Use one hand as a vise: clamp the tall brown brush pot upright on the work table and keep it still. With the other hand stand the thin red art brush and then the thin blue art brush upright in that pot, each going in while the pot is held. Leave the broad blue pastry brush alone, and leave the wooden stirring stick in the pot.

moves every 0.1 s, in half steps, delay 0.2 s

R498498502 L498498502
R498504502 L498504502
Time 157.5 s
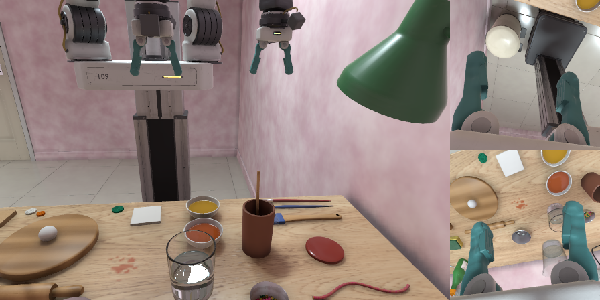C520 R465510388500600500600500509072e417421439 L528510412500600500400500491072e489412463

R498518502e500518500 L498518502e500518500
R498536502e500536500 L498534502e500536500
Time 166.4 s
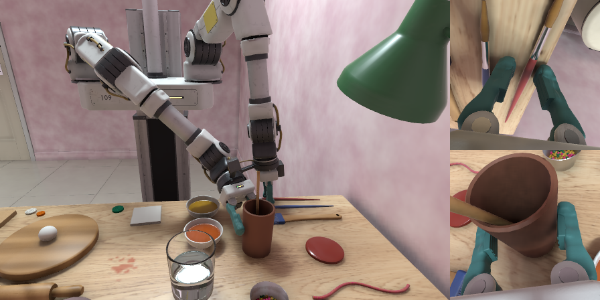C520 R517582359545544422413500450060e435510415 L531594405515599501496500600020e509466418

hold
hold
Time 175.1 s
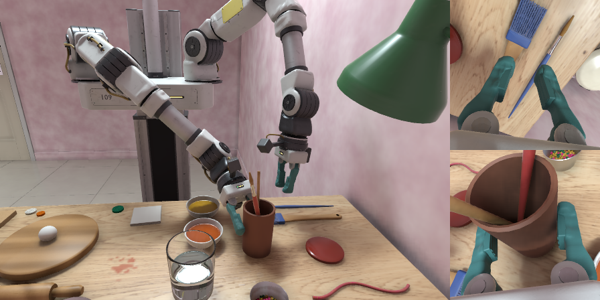C520 R517582359545544422413500450060e435510415 L537577389491599489474508596021e527460436

L509542524513514475500
L505526514507508486500
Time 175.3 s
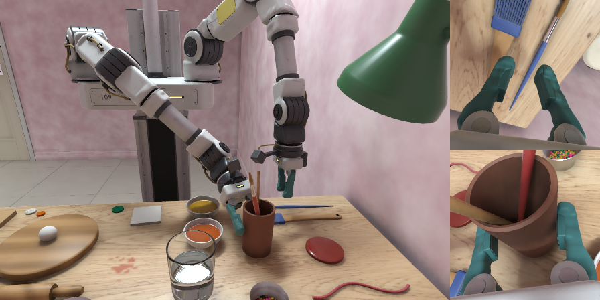C520 R517582359545544422413500450060e435510415 L539582392503600496483504598021e522461430

L500510506
hold
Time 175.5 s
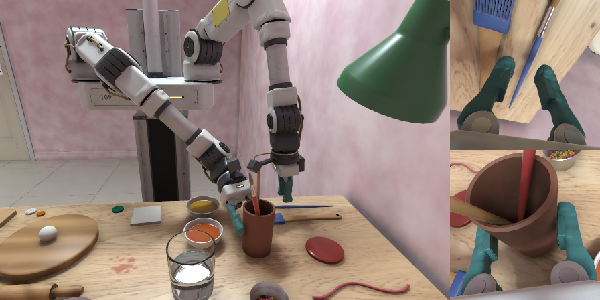C520 R517582359545544422413500450060e435510415 L540586395511599500488501599021e517464424

hold
hold
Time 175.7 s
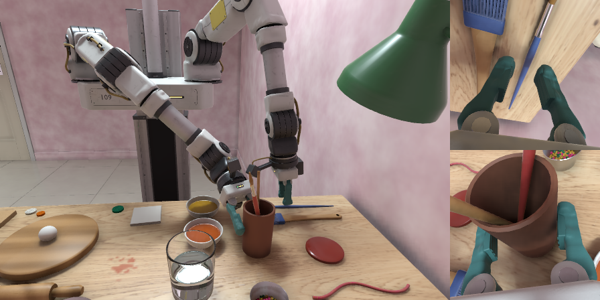C520 R517582359545544422413500450060e435510415 L540588395514599501490500600021e515465422

hold
hold
L496502502
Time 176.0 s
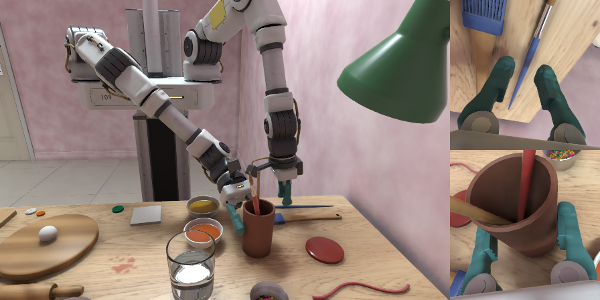C520 R517582359545544422413500450060e435510415 L540588395514599501490500599021e515465422

L494506502
L492508504
L492508504
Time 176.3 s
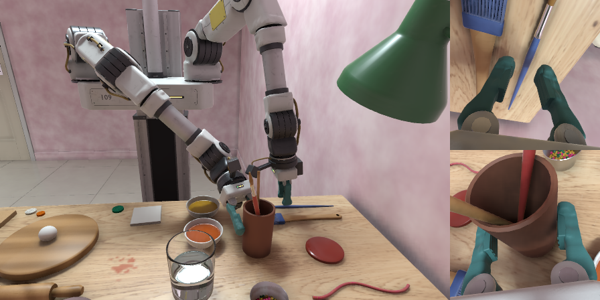C520 R517582359545544422413500450060e435510415 L540588395514599501490500599021e515465422

L492508504
L494510502
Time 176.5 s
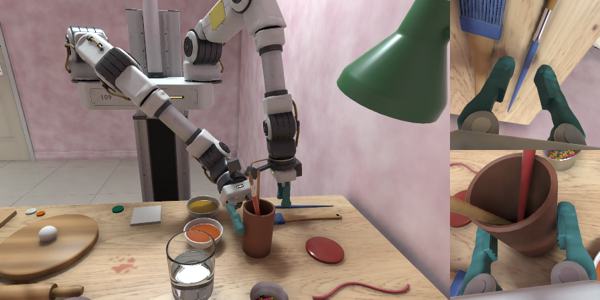C520 R517582359545544422413500450060e435510415 L539589396514599501490500599021e515466421

L496510502
L498510502
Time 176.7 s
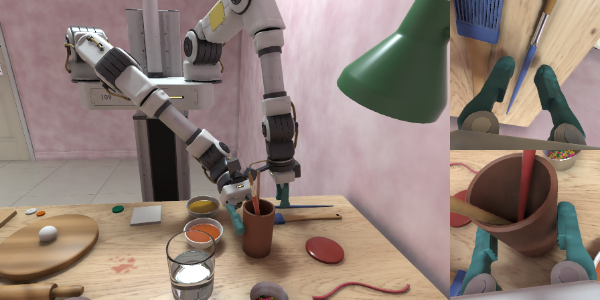C520 R517582359545544422413500450060e435510415 L539590396514599501490500600021e515466421

L498510500
L498510500
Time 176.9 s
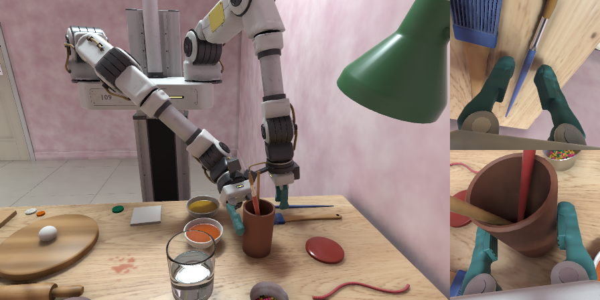C520 R517582359545544422413500450060e435510415 L538592396514599501490500599021e515467420

L498510502
L498510502
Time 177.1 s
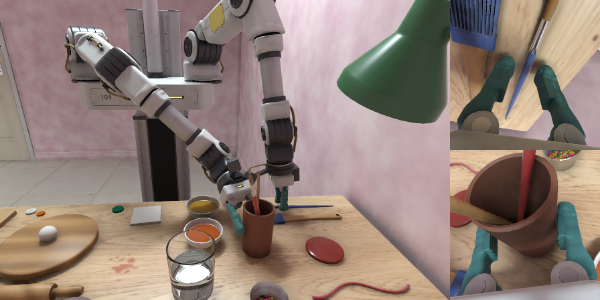C520 R517582359545544422413500450060e435510415 L539593396514599501490500599021e515468420

L498510502
L498498502
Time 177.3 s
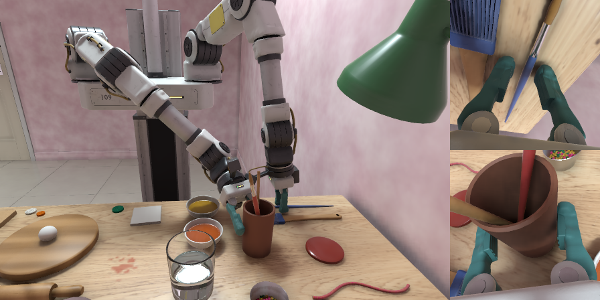C520 R517582359545544422413500450060e435510415 L539594396514599501490500599021e515469419

hold
hold
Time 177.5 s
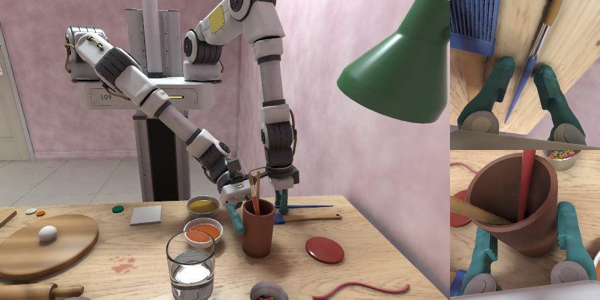C520 R517582359545544422413500450060e435510415 L539594396514599501490500599021e515470419

hold
hold
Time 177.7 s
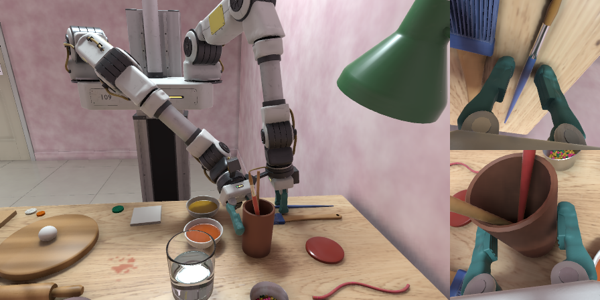C520 R517582359545544422413500450060e435510415 L539594396514599501490500599021e515470419

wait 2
L498502500
L498504500500500500486
hold
L498506500
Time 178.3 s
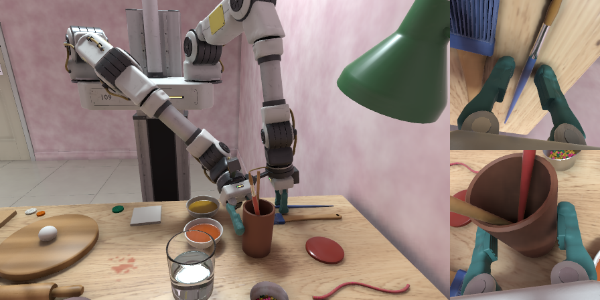C520 R517582359545544422413500450060e435510415 L539594396514599501490500599021e515470419

hold
hold
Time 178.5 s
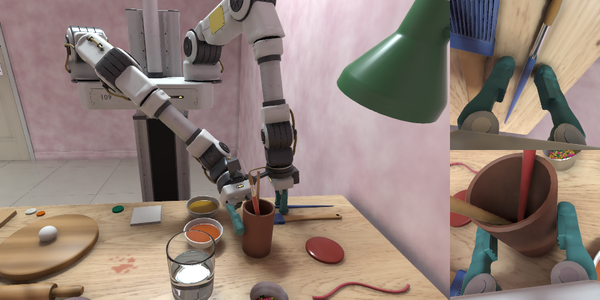C520 R517582359545544422413500450060e435510415 L539594396514599501490500599021e515470419

hold
L500502502500500500497
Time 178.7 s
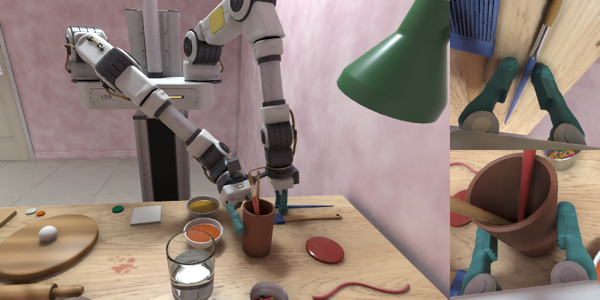C520 R517582359545544422413500450060e435510415 L538595396514599502490500599007e515470419

hold
hold
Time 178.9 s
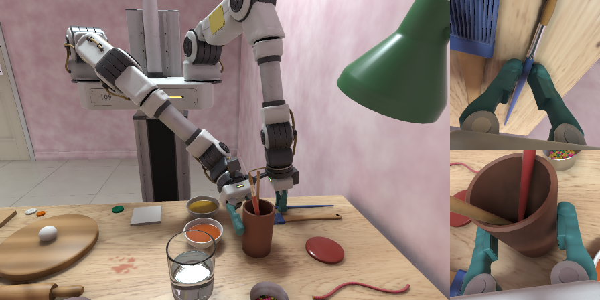C520 R517582359545544422413500450060e435510415 L538595396514599501490500599007e515470419

hold
L498488502
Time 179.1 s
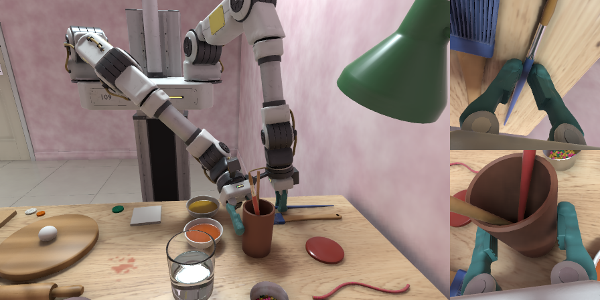C520 R517582359545544422413500450060e435510415 L538595396514599502490500600006e515470419

L498470502
L498446500
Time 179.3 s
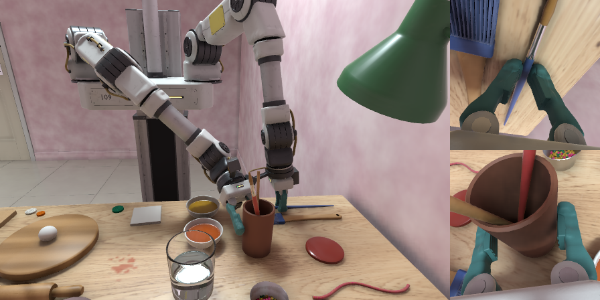C520 R517582359545544422413500450060e435510415 L538595396514599502490500600006e515470419

L498426500
L496410494498494508500
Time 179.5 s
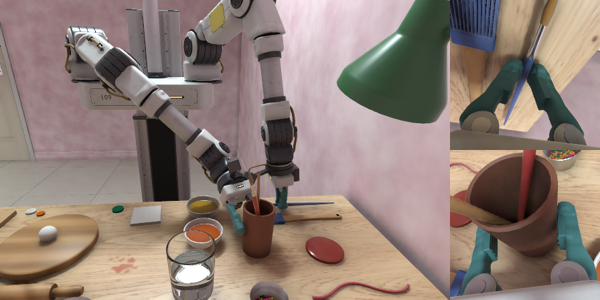C520 R518582359545544422413500450060e435510415 L538591396514599502490500599006e515468420

L489400485497488518500
L484396471494482528500
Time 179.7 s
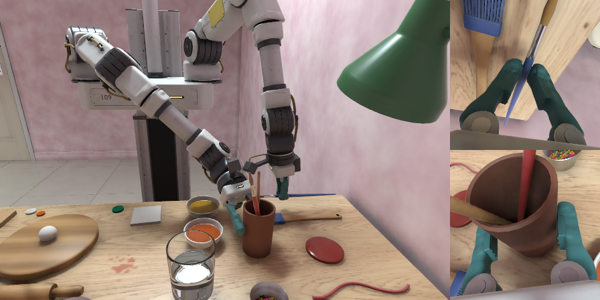C520 R518582359545544422413500450060e435510415 L538584396514599501490500599006e514463423

L478398457490478537500
L473402447488474543500
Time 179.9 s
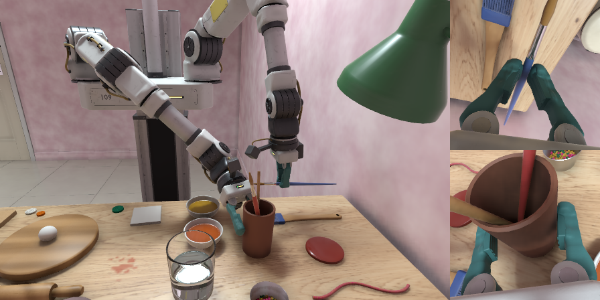C520 R517582359545544422413500450060e435510415 L537574394507600500485501599006e516456429

L469406442484474545500
L466416438483472547500
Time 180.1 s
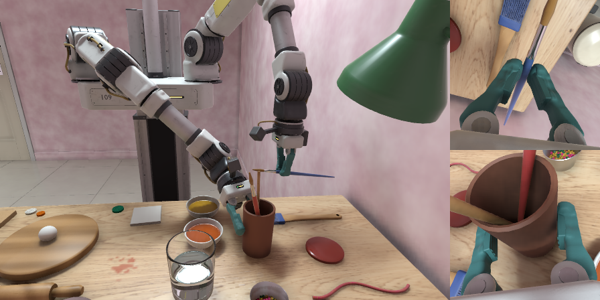C520 R517582359545544422413500450060e435510415 L535564389495600497477502597006e520452436

L466422438481472547500
L469430440477474549500
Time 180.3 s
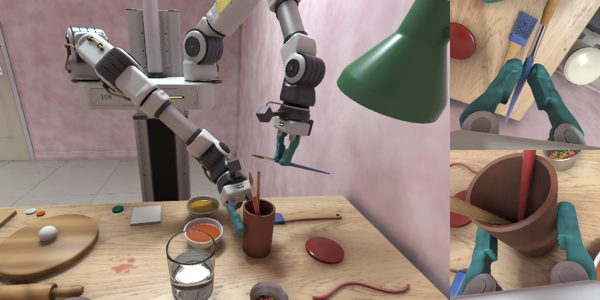C520 R517582359545544422413500450060e435510415 L532556384481598491468503595006e523450441

L471436444475476547500
L473442445475476547500
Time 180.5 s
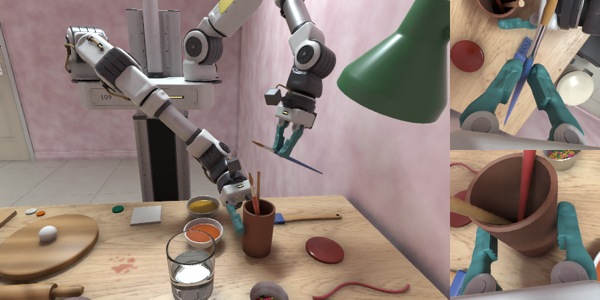C520 R517582359545544422413500450060e435510415 L529548377467593482459503591006e525451444

L473446447475476547500
L475450449473478548500
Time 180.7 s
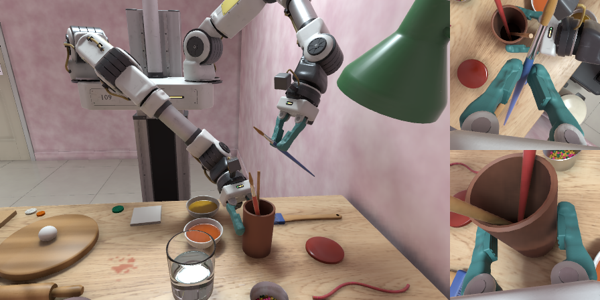C520 R517582359545544422413500450060e435510415 L527543372455585471451504587006e529452447

L477454453471480548500
L480460457469480548500
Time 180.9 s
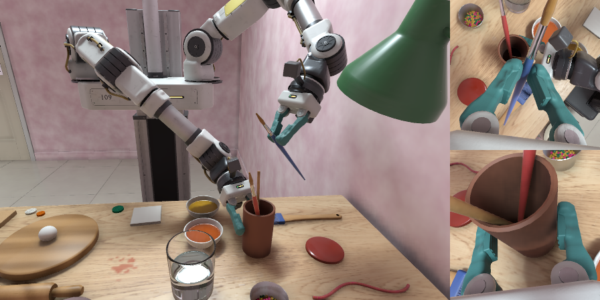C520 R517582359545544422413500450060e435510415 L524538367445574461444502583006e532455449

L482464461471482546500
L484472467472484542500
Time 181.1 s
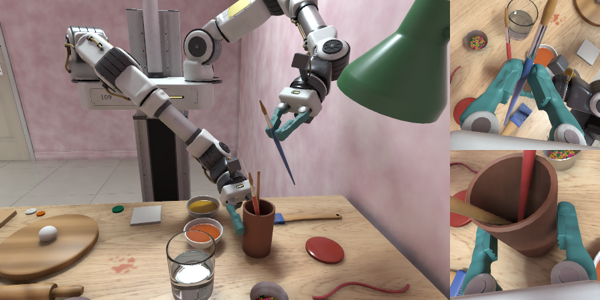C520 R517582359545544422413500450060e435510415 L522534362438561451439501579006e536459452

L486480471476488537500
L489492479482490529500
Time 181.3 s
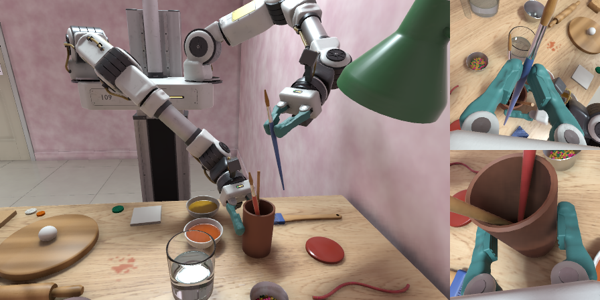C520 R517582359545544422413500450060e435510415 L520531358433546442434499575006e540465454

L491502482487492521500
L494506492493496510500
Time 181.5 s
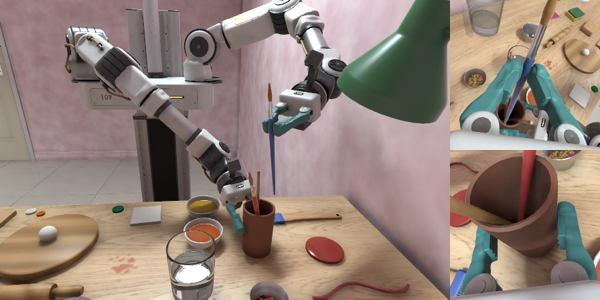C520 R517582359545544422413500450060e435510414 L519529355430533436432497573006e543471456

hold
L498498502
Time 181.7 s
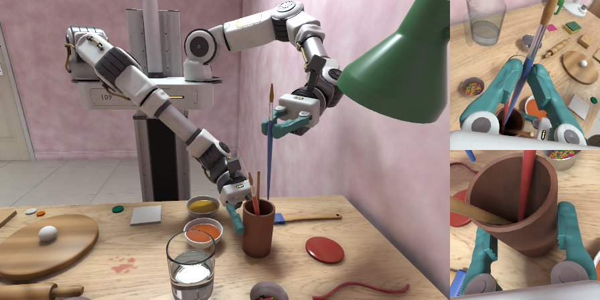C520 R517582359545544422413500450060e435510415 L519530353430527434430495571006e545476456

hold
hold
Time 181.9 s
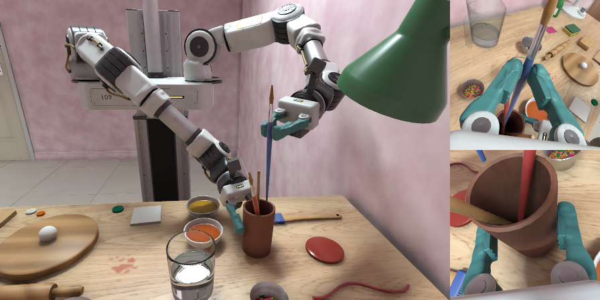C520 R517582359545544422413500450060e435510415 L519530353430526433430495572006e545478456

L498514500
L496530498
L496546498502500498500
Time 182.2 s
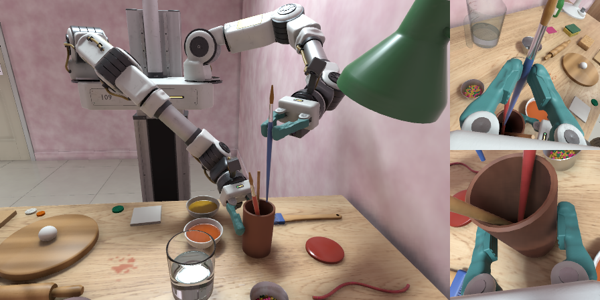C520 R517582359545544422413500450060e435510415 L519530353430526433430495572006e545478456

L496552498
L498558500504500498500e499532480
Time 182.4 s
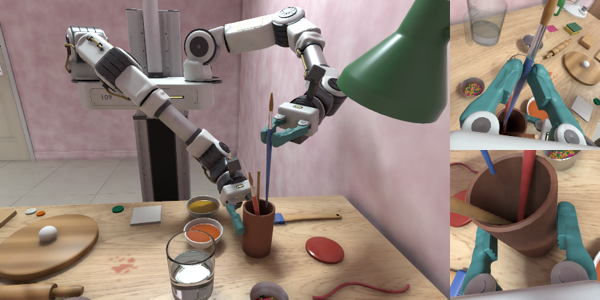C520 R517582359545544422413500450060e435510415 L518534353430526433430495572006e546480455

L498556500e497530478
L498558498504498498500e497534480
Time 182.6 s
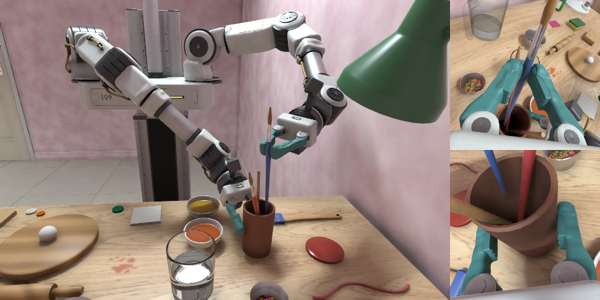C520 R517582359545544422413500450060e435510415 L518540353430527434430495572006e546483454

L498556498e497538482
L498552500504500498500
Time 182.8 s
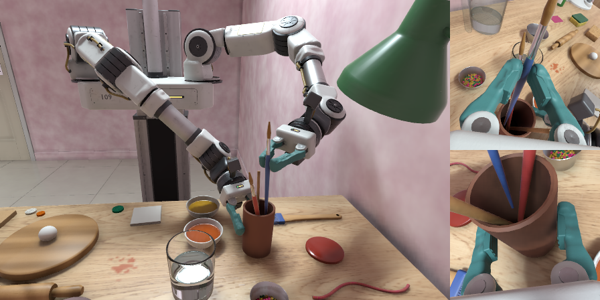C520 R517582359545544422413500450060e435510415 L518546352430528434430494572006e545486452

L498544500
L498532500502500498500
